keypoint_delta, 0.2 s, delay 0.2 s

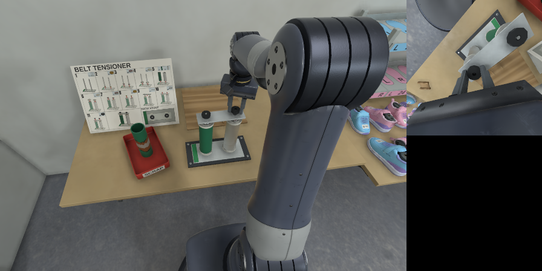R 113 482 508, 1 100 -1, -96 1 29, 30. Base. Head -8 51. Camera 729, 0 78 63, 100 0 0

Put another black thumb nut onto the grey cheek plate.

R500503499491500504510500498 B500500500 E499500
